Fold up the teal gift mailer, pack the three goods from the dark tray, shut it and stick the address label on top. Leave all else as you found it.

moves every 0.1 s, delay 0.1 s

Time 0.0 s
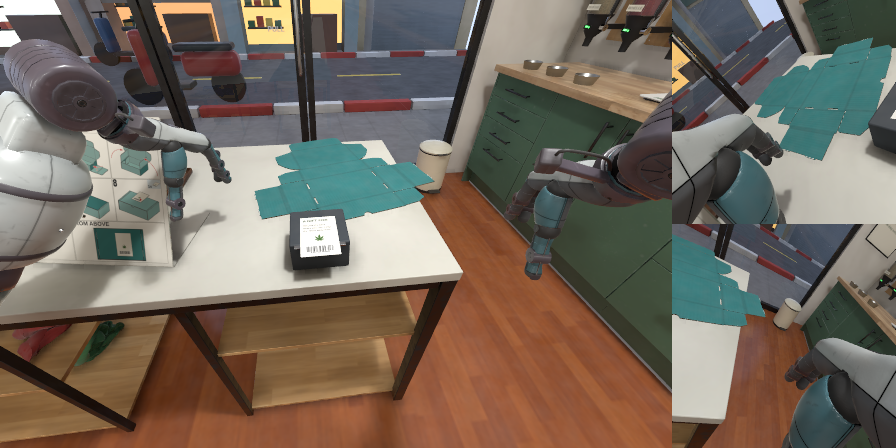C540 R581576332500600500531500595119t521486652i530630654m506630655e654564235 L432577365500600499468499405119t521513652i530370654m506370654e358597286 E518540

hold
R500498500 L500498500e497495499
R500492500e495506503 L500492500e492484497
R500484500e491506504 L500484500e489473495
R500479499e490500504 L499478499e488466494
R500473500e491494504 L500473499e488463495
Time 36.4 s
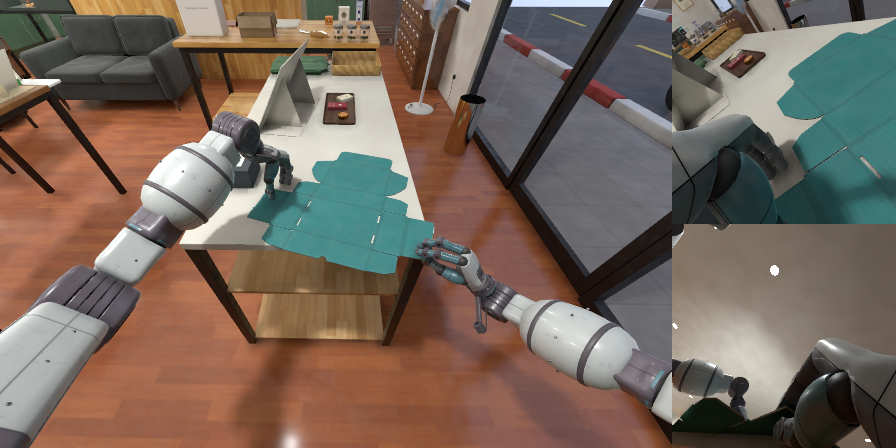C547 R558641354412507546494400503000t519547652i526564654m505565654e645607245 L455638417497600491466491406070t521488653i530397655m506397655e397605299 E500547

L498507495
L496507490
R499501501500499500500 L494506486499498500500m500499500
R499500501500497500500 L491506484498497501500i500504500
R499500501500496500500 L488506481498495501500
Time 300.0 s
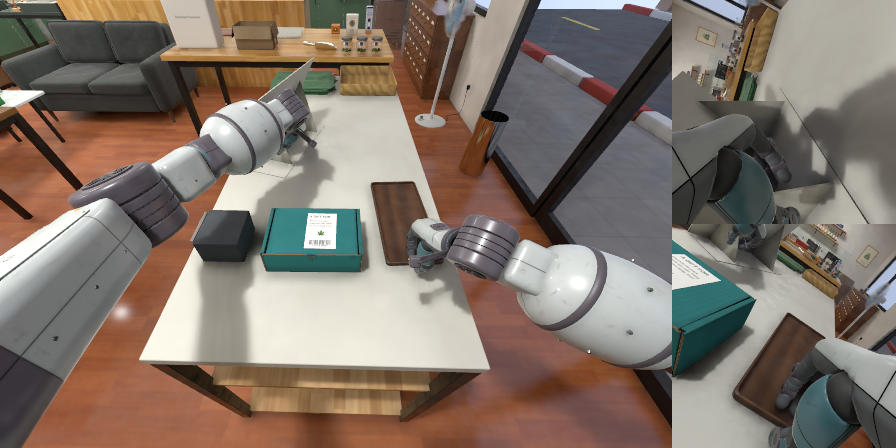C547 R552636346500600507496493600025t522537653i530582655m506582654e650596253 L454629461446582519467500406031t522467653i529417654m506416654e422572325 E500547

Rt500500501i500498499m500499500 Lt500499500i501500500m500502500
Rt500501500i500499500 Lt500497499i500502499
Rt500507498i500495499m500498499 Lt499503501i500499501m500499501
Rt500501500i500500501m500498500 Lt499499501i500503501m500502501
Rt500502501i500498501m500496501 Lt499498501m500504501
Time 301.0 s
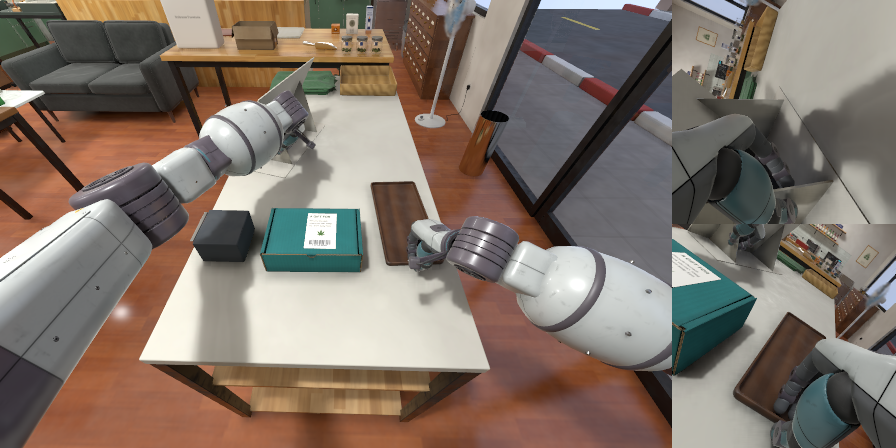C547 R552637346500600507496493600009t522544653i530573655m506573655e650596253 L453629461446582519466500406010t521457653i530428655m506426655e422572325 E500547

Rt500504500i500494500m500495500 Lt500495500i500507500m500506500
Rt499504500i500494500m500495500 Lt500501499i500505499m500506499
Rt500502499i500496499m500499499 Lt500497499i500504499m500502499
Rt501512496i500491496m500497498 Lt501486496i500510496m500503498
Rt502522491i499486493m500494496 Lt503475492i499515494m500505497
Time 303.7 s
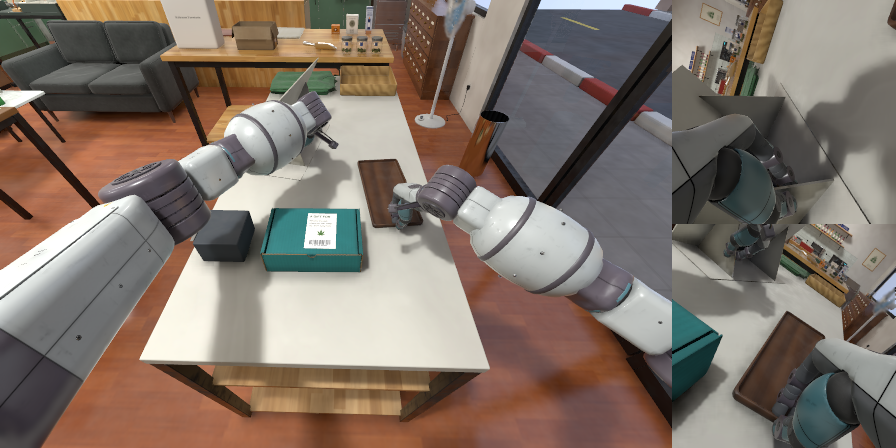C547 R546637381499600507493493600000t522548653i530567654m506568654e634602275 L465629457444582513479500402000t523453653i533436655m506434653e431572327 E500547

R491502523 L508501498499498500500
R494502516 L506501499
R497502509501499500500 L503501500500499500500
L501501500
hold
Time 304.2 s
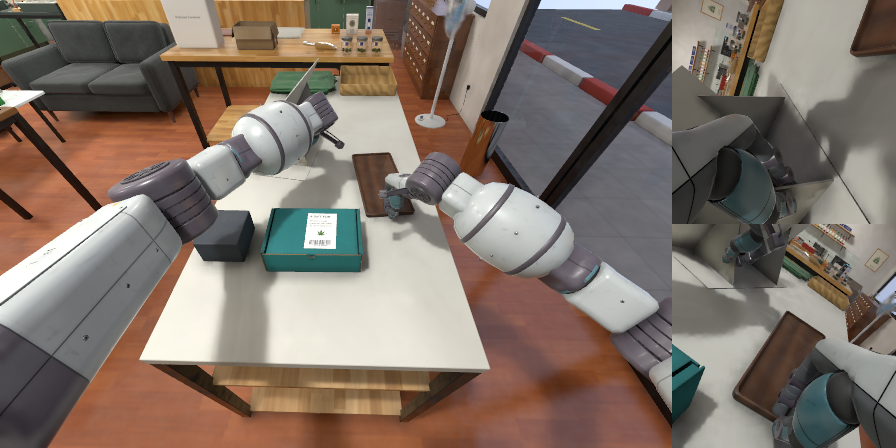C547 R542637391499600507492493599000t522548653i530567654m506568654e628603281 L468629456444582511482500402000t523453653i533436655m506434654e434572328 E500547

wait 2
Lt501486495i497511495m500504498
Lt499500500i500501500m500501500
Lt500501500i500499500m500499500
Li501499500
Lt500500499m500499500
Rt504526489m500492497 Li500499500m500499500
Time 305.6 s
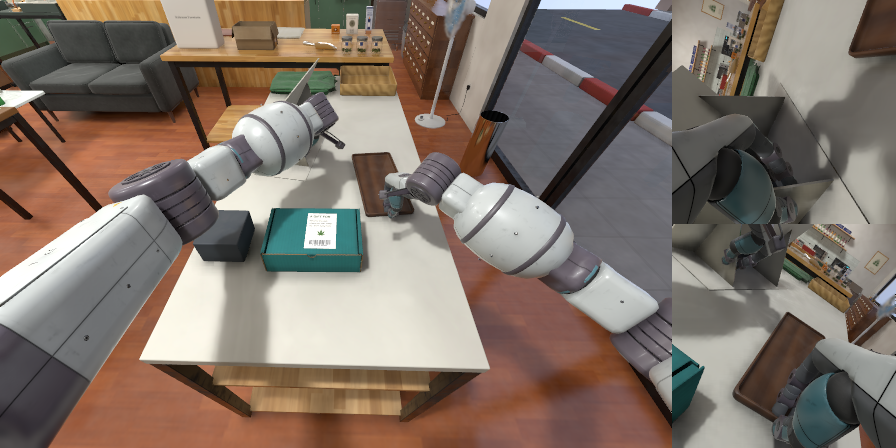C547 R542637391499600507491493599000t522548653i530567654m505568654e628603281 L468629456444582511482500402008t522458653i533430654m506429654e434572328 E500547

Lt499502500i498496500m500496500
hold
Lm500497501
hold
Lt500503500i500497500m500497500
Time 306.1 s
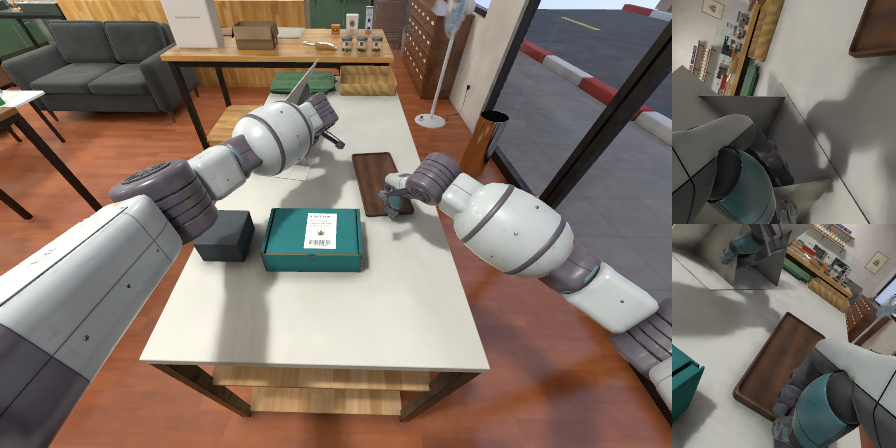C547 R542637391499600507491493599000t522548653i530567654m505568654e628603281 L468629456444582511482500402016t521460653i530424655m506424654e434572328 E500547

hold
hold
hold
Lt500503500i500498500m500497500
hold
hold
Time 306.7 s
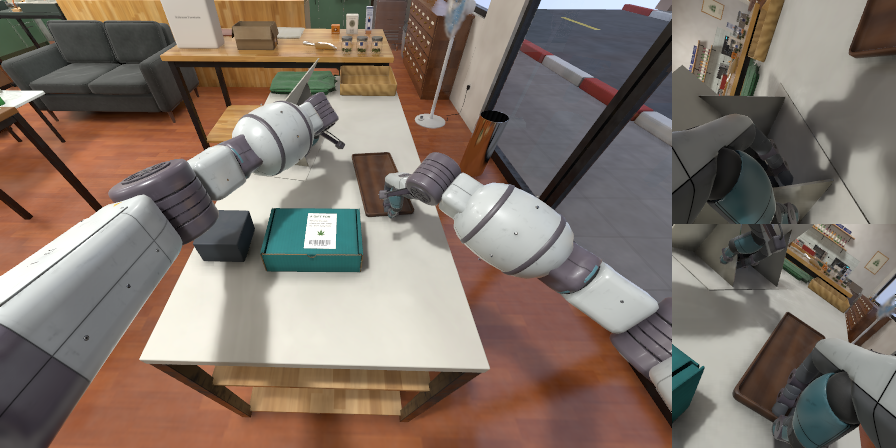C547 R542637391499600507491493599000t522548653i530567654m505568654e628603281 L468629456444582511482500402024t521464653i530420655m506420654e434572328 E500547

hold
L504494500t500502500i500498500m500498500
L512483498
L519473497t500503500i500496500m500497500
L521471496
R498501504 L518472493t501503500i499497500m500497500
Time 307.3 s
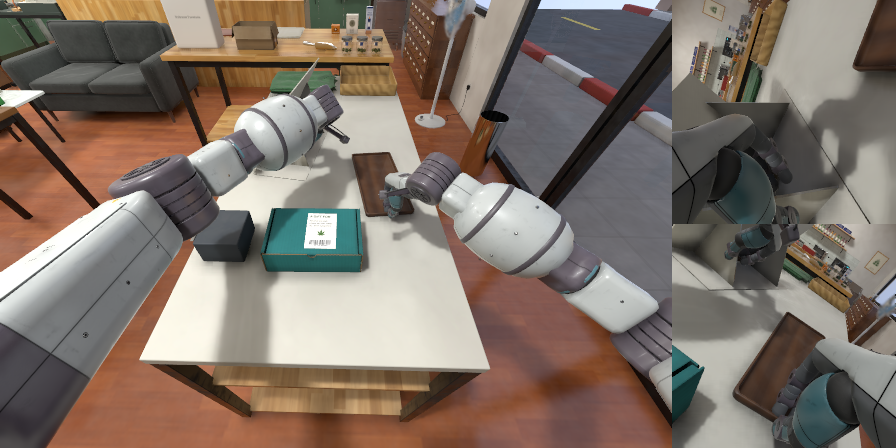C547 R542637391499600507491493599000t522548653i530567654m505568654e628603281 L472623456444582511482501402030t521467653i530417655m506417654e435570328 E500547

R495501512 L515473487500501498500
R492501518 L509476476501502496500t500502500i500498500e470497497
R491501520 L500480463501503494500t500501500i500499500
R491501520 L493483453501504492500t500501500m500499500
R490501521 L490484449501505491500
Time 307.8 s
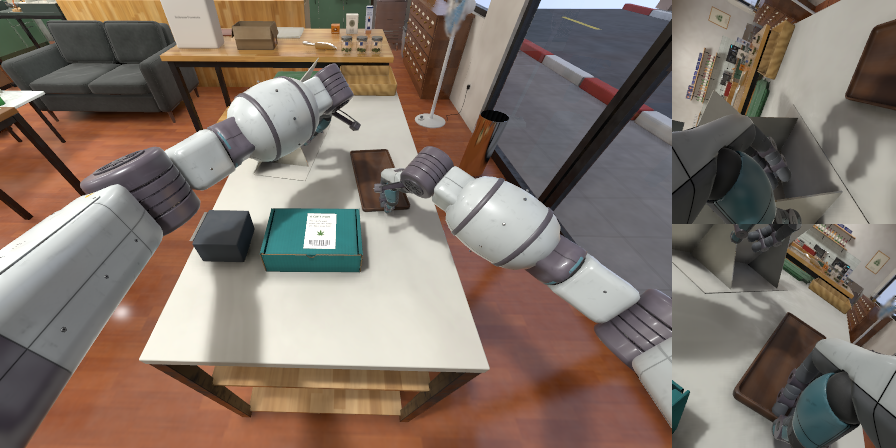C547 R540637397499600507491493599000t522548653i530567654m505568654e623603286 L479610446448584514479503402036t521470653i530413655m506414654e424568327 E500547

R490501523e483497517 L488484450502505491500t500501500i500499500e443509478
R489501526e481496519 L485485451501504492500e446506476
R488501529e479496520 L482485452501504492500e449506474
R487501530500501500500 L482485452501504492500e451506472
R487502530 L481485452501504491500t500501500m500499500e453504470
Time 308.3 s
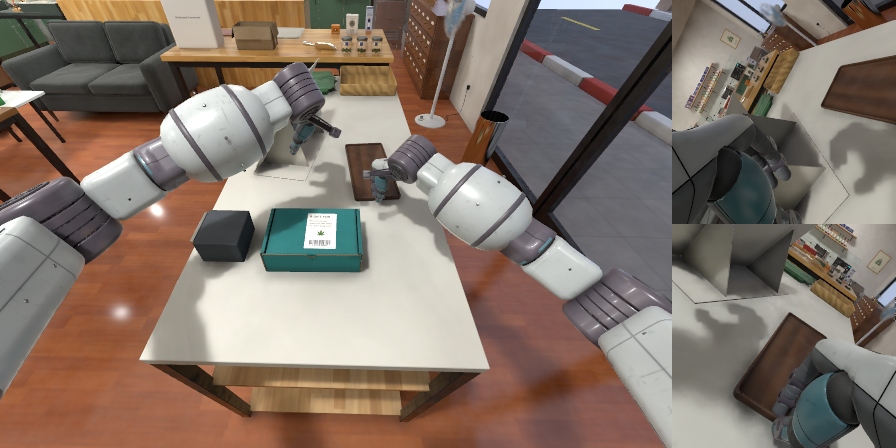C547 R534637410499600507491493599000t522548653i530567654m505568654e613602295 L473601420463590523471512405038t521471653i530412655m506413654e395573315 E500547

R487502530501501499500 L481485452501505491500e454503468
R488502531501502499500 L478487453501505492500i500499500e454502465
R488502532 L473490455501505492500e453500460
R488502532501502500500 L469492457501504491500t500501500m500499500e452497455
R488501531501502500500 L467493458501504491500e451494450
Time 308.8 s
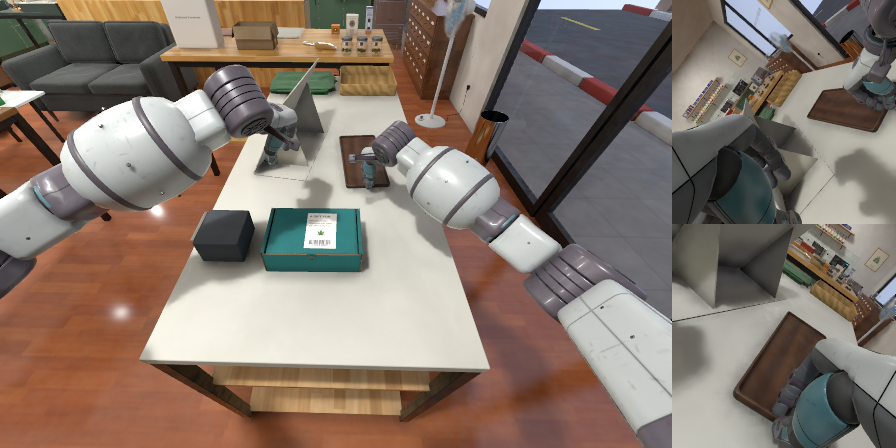C547 R528636426500600506494494600000t522548653i530567654m505568654e600599305 L463593396479593529465521409039t521472653i530412655m506412654e370575298 E500547

R489502530501503500500 L467493457501505491500e452490446
R491502530 L467493457501505492500
R491502528500502500500 L467493458501505491500t500501500i500499500
R492502528500503500500 L467493458501505491500
R493502526501503499500 L466494458502505491500
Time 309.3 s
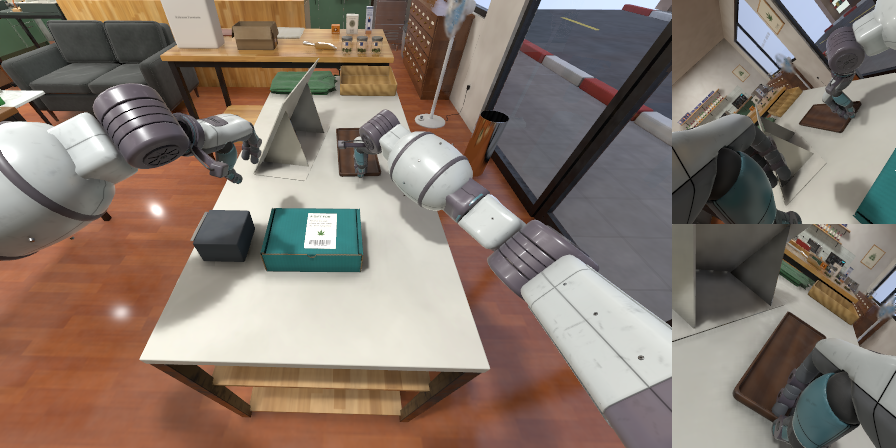C547 R522636442499600506497494600000t522548653i530567654m505568654e585593315 L447589374495594534462529413041t521472653i530411655m506411654e346569269 E500547

R494502523501502499500 L465497458502505491500
R496502519501502500500 L465498458501505491500t500501500i500499500m500499500
R497502518501502500500 L466498460501505491500
R498502518501502500500 L470499465502505492500
R497502518501502500500 L477500474501504494500
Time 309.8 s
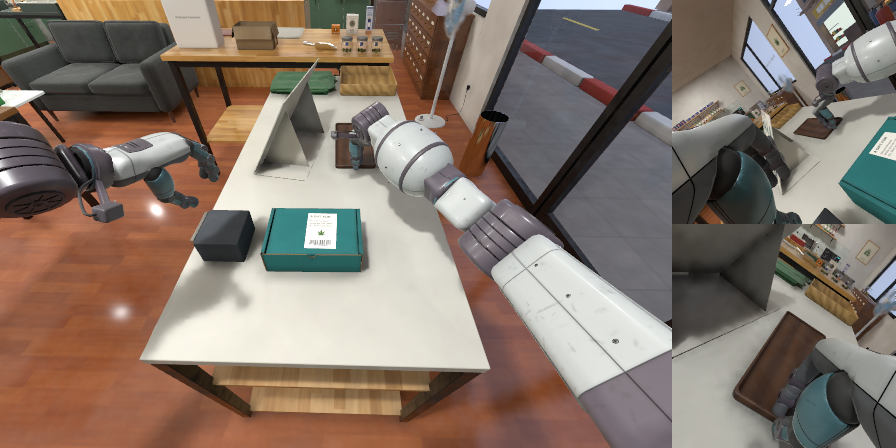C547 R520636453500600506501494600000t522548653i530567654m505568654e572588321 L431586352512592537460539417043t521473653i530410655m506410654e329547232 E500547

R498502514 L485501483500503496500
hold
R500502503 L497501499
hold
hold
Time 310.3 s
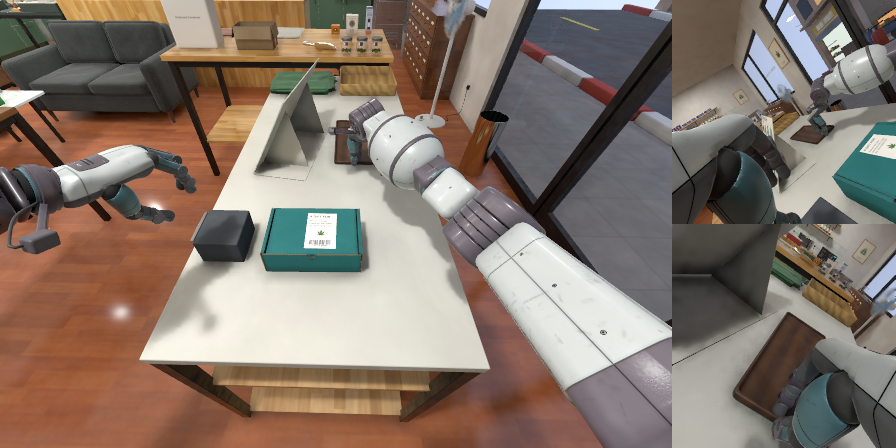C547 R518636458500600507503493600000t522548653i530567654m505568654e566584323 L424586344519591538458542420043t521474653i530410655m506410654e328533217 E500547

Rt502515495i499490497m501495498 L500501501
Rt500501500i500499500m500499500
Rt500499500i500501500m500501500
hold
Rt500500499i500501499m500501499
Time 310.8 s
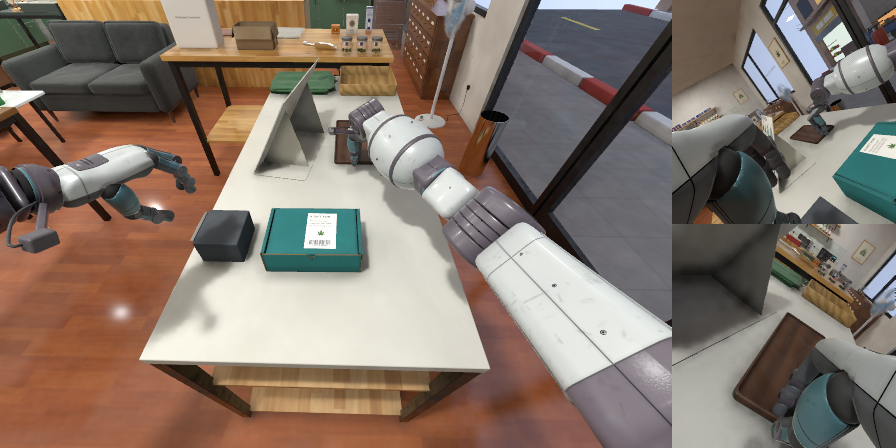C547 R518636459500600507503493600002t522546653i530568655m506569655e565584323 L424586344519591538459542419043t521474653i530410655m506410654e328533217 E500547

Ri500501500m500501500
Rt500499500i500503500m500503500
Rt500498500i500504500m500503500
R500501500t501497500
Rt500499500i500504501
Rt500497500i500507501m500504501
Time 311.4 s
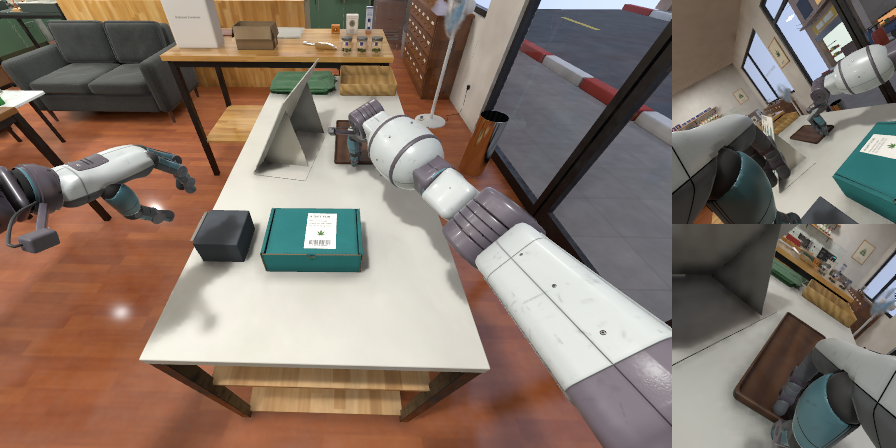C547 R518636459500600507503493600007t522544653i530571654m506572654e565584323 L424586344519591538459542419043t521474653i530410655m506410654e328533217 E500547

Ri500508501
hold
Ri500504500m500502500
R500498500t500496500i500505500m500505500
R500492500m500505500
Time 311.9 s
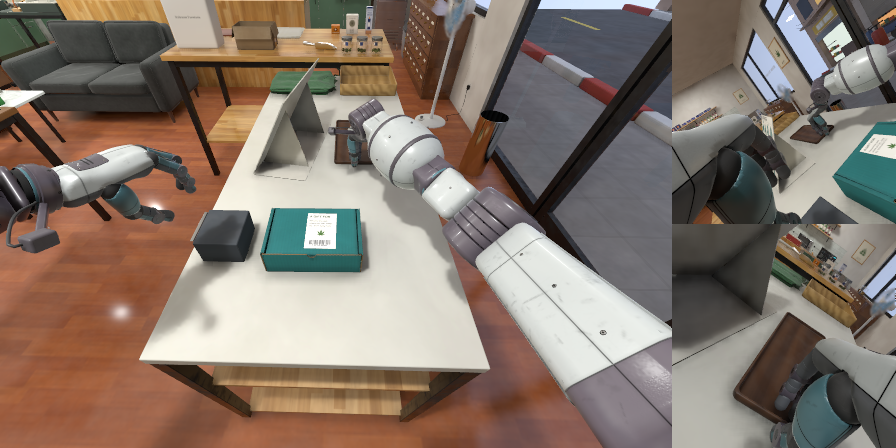C547 R518636458500600507503493600016t522541653i530579655m506575654e565584323 L424586344519591538459542419043t521474653i530410655m506410654e328533217 E500547

R501483499t500496500i500502500m500504500
R503474497t500496500m500503500
R508468490501498500500t500496500e526496498
R516464479503496500500m500502500e545503491
R524463470503495501500t500498500i500501500m500502500e555508484
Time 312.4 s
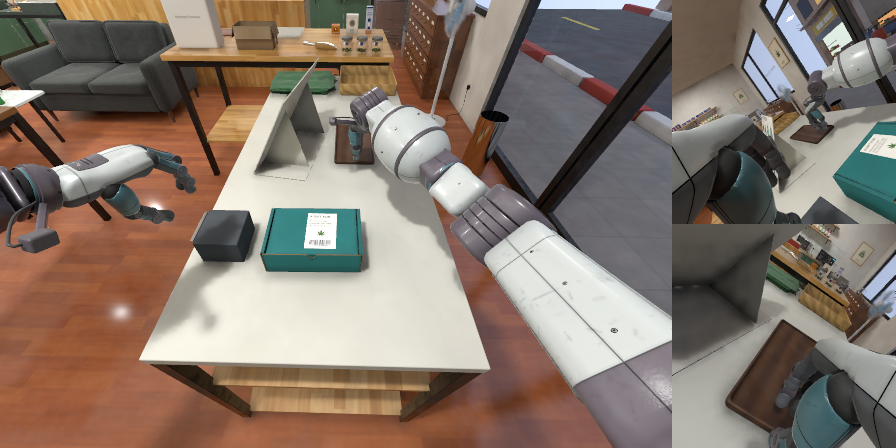C547 R519628457500600508503492600026t521536653i530582655m506581654e571582323 L424586344519591538459542419043t521474653i530410655m506410654e328533217 E500547

R527463467503494501500e555508481
R526466465503493501500t500498500i500502500m500502500e553506479
R526475459503493501500e554508474
R527480456503494502500t500498500i500502500e554509470
R528484454503494502500m500501500e552508468
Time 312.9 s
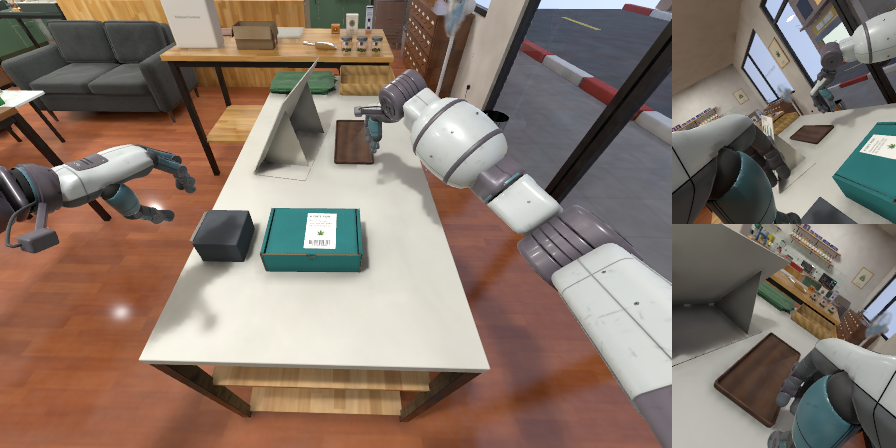C547 R532609439498599516492484598032t521532653i530584655m505584654e599587312 L424586344519591538459542419043t521474653i530410655m506410654e328533217 E500547

R528483454503494501500t500498500m500502500e549504467
R528482454503494501500e548501465
R527483454503493501500t500498501i500502500e546498464
R527484454503493501500e545496462
R527484454503494501500t500498500m500502500e544493460
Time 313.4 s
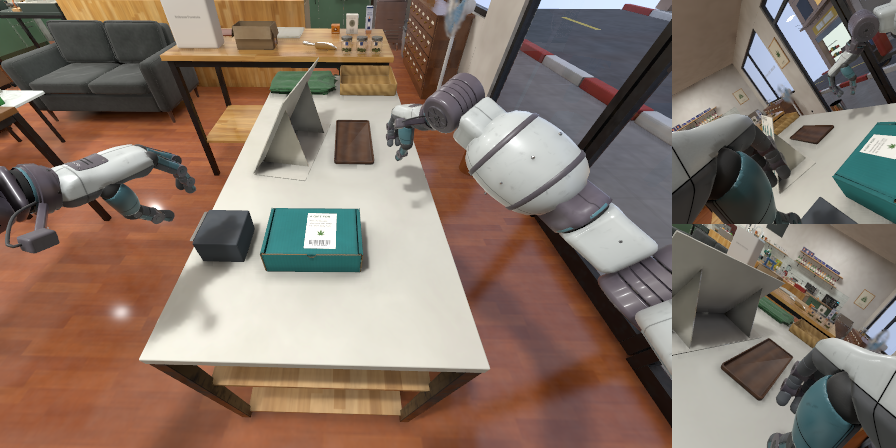C547 R546600416495597523482476595036t521530653i530586655m505586654e625589294 L424586344519591538459542419043t521474653i530410655m506410654e328533217 E500547

R527487452503494502500e544491457
R526490451503494502500t500498500i500502500e543489453
R526491451503493501500e542485451
R525490451503493501500m500502500e541479448
R525492450503494501500t501499500e540474445
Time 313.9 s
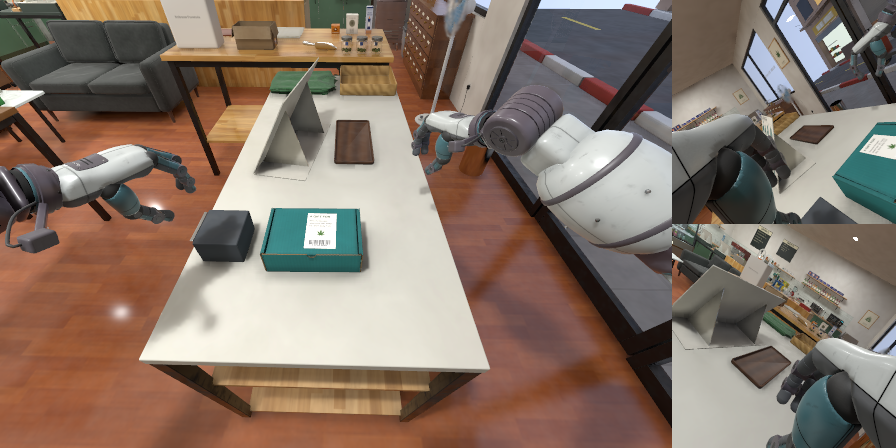C547 R559593391490595530472468591041t521527653i530588655m505588654e647584271 L424586344519591538459542419043t521474653i530410655m506410654e327533217 E500547

R524491453503494501500t501499500i500501500
R522493457503494501500
R517494468502496501500t500499500
R508498484500498501500
R502499497
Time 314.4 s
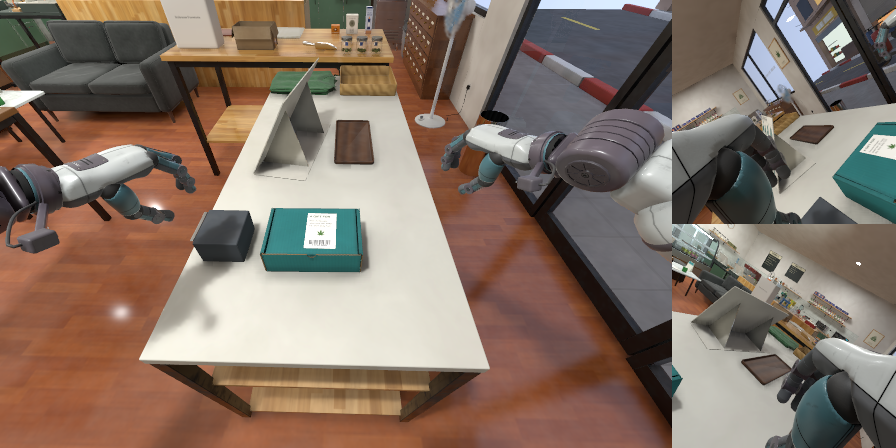C547 R570589369486593535464462585043t522526653i530590655m505590654e664569245 L424586344519591538459542420043t521474653i530410655m506410654e327533217 E500547

hold
hold
hold
hold
R501500499
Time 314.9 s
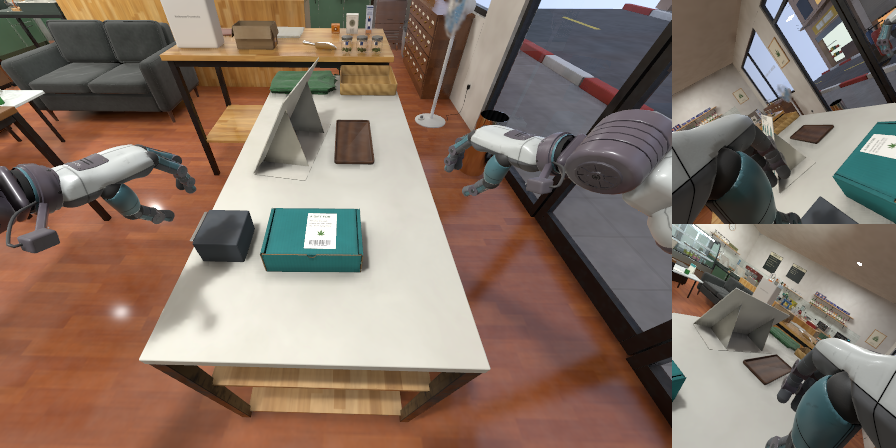C547 R570589368485593534464463585044t521526653i530590655m505590654e665568243 L424586344519591538459542419043t521474653i530410655m506410654e328533217 E500547

hold
hold
hold
hold
hold
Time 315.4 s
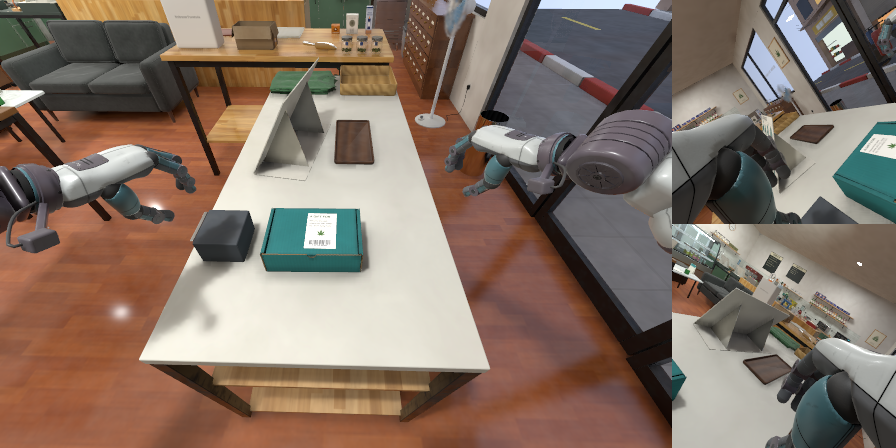C547 R571589368485593534464463585044t521526653i530590655m505590654e665567243 L424586344519591538459542419043t521474653i530410655m506410654e328533217 E500547

hold
hold
hold
hold
hold
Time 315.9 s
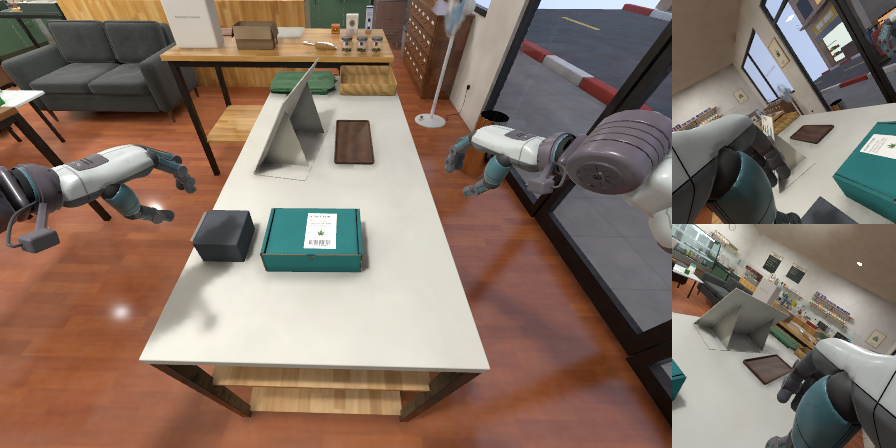C547 R571589368485593534464463585044t521526653i530590655m505590654e665567243 L424586344519591538459542419043t521474653i530410655m506410654e328533217 E500547

done
